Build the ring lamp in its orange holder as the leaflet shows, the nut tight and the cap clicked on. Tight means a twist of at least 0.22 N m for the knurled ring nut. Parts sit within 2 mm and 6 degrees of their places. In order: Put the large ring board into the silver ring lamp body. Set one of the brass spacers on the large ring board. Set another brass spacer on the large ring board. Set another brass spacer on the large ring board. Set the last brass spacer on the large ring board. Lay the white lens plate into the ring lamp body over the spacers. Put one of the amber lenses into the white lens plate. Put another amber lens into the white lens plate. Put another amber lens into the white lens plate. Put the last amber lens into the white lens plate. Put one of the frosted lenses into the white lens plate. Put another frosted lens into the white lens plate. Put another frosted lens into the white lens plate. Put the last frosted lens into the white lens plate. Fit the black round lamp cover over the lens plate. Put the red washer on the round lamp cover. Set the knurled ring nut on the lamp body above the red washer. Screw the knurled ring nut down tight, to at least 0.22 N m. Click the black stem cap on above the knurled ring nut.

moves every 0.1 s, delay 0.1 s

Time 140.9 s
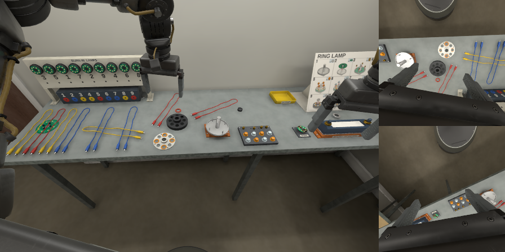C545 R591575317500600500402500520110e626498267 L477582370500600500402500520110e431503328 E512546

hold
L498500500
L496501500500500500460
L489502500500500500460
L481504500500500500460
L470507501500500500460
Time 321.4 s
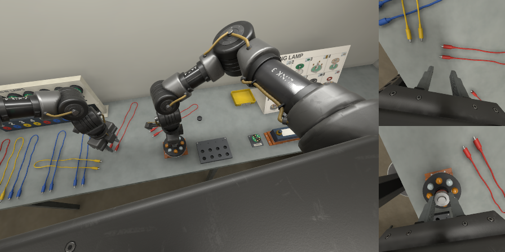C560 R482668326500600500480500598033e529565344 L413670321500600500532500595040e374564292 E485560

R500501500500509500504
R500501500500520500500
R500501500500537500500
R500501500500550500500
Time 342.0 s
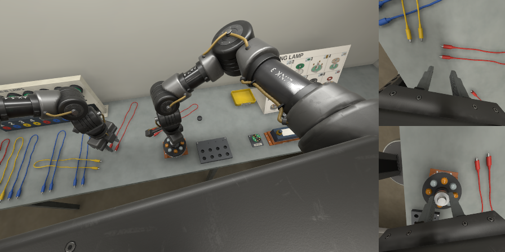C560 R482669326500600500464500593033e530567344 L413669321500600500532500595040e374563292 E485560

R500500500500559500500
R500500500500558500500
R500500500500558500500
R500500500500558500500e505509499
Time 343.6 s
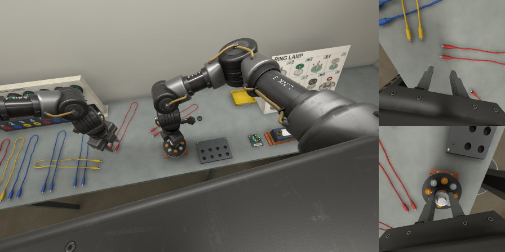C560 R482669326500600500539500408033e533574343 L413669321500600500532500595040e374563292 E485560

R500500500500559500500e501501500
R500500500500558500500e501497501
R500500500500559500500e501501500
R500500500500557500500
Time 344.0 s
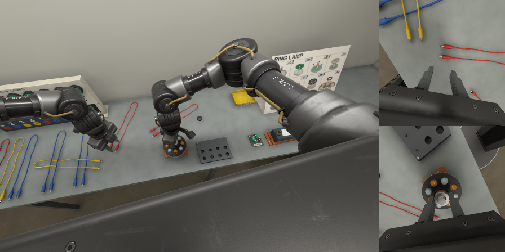C560 R482669326500600500463500407033e533574343 L413669321500600500532500595040e374563292 E485560

R500500500500546500500
R500500501500532500500
R500500501500517500500
hold
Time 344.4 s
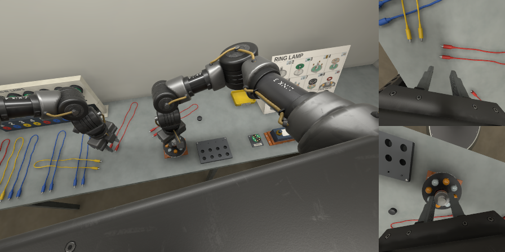C560 R482669326500600500420500440033e535577343 L413669321500600500532500595040e374563292 E485560

hold
hold
R500500500500496500511e499496501
R500500500500492500500e498495501
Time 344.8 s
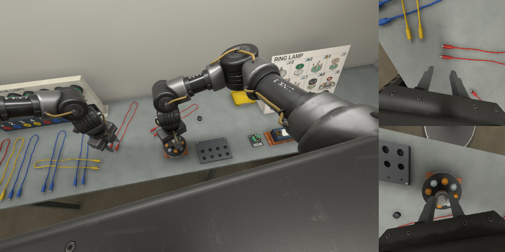C560 R482669326500600500418500442036e535577343 L413669321500600500532500595040e374563292 E485560

R500500500500481500500
R500500500501471500500
R500499500500458501500
R500500499500449500500e494486502
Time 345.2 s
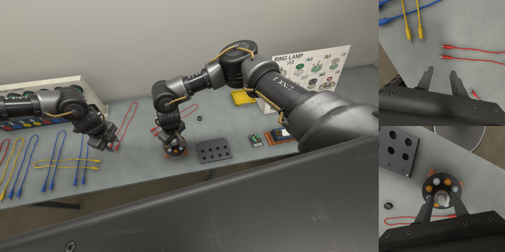C560 R482669326500600500444500417044e534575343 L413669321500600500532500595040e374563292 E485560

R500500500500443500500
R500500500500441500500
R500499500500442500500
R500499500500442500500e492483501
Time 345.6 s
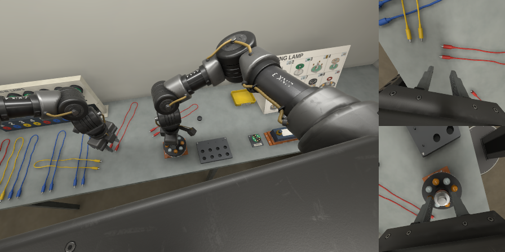C560 R482669326500600500517500401044e531569344 L413669321500600500532500595040e374563292 E485560

R501500500500442500500
R500500500500442500500
R500500499500442500500e491485499
R500500499500442500500
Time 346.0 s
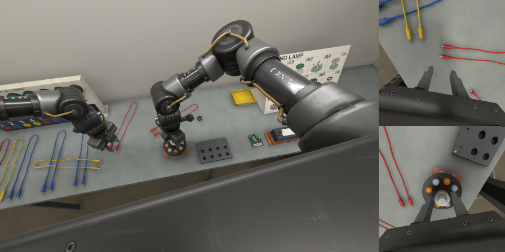C560 R482669326500600500581500441044e527563343 L413669321500600500532500595040e374563292 E485560

R500499500500442500500e494491499
R500500500500441500500
R500500500500441500500e500500500
R501500500500441500500
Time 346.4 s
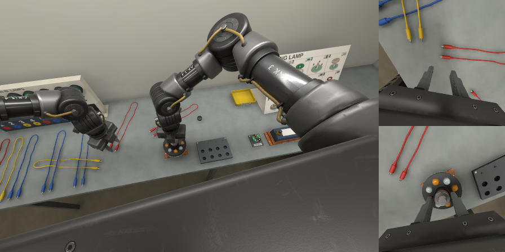C560 R482669326500600500599500515044e525560343 L413669321500600500532500595040e374563292 E485560

R501500500500442500500e504504501
R500499501500442500500
R500500500500442500500e503501501
R500499500500441500500e500499500
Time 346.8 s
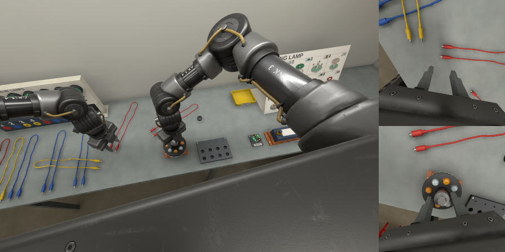C560 R482669326500600500560500580044e525560343 L413669321500600500532500595040e374563292 E485560

R500500499500442500500e504503501
R500500500500442500500
R500501500500442500500e500500500
R500500500500442500500e500499500
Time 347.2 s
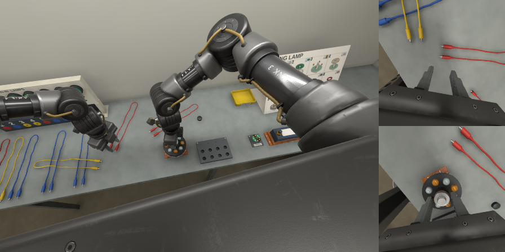C560 R482669326500600500487500599044e525560343 L413669321500600500532500595040e374563292 E485560

R500500499500442500500e503502501
R500499500500442500500e499497500
R501500500500442500500e500501500
R500499500500443500460
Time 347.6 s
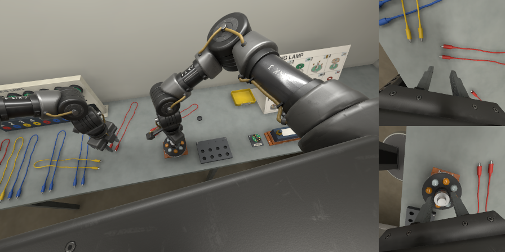C560 R482669326500600500421500561044e525560343 L413669321500600500532500595040e374563292 E485560

R500500500500455500460
R500500500500469500460
R500500499500492500460
R500500500500513500500
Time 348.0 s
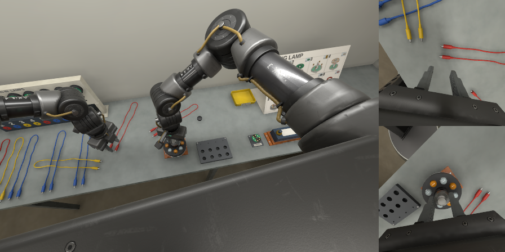C560 R482669326500600500402500522033e524558343 L413669321500600500532500595040e374563292 E485560

R500500500500536500500
R500500500500552500500
R500500500500561500500
R500500500500562500500
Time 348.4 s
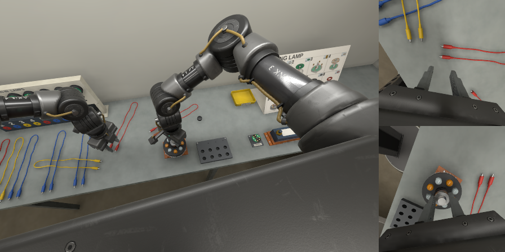C560 R482669326500600500432500573033e527563343 L413669321500600500532500595040e374563292 E485560

R500500500500562500500
R500500501500562500500
R500500501500561500500
R500500500500562501500
